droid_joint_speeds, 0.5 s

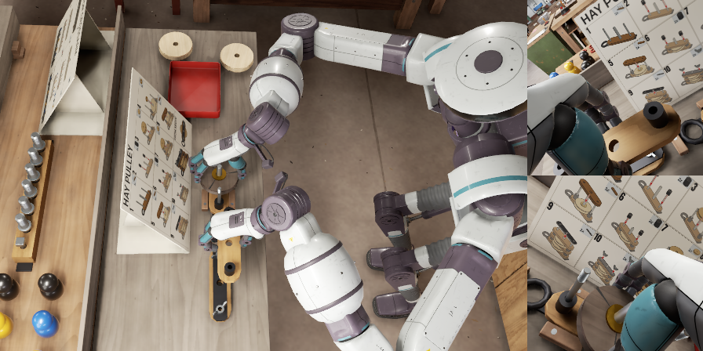R joints 107 31 -69 113 -137 96 -110, 748 0 68, 0 -1 -100, 100 0 0, 100, tips 21 0 153, 34 119 155, 9 121 154. L joints 104 57 -53 120 58 -91 53, 729 244 155, 0 0 -100, -100 -1 0, 49, tips 22 -23 153, 34 -93 155, 9 -93 154. Torso joints 288. Base. Camera 779 853 1507, -9 -51 -86, -100 4 8

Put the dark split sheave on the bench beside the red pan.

[0.19, -0.04, 0.11, -0.03, 0.20, 0.15, -0.04, 0.29, 0.000, 0.000, 0.000, 0.000, 0.000, 0.000, 0.000, 0.000, 0.000, 0.00, 0.00, 0.00, 0.00, 0.00, 0.00, 0.00, 0.71, 0.000, 0.000, 0.000, 0.000, 0.000, 0.000, 0.000, 0.000, 0.000, 0.000, 0.000, 0.000, 0.000]
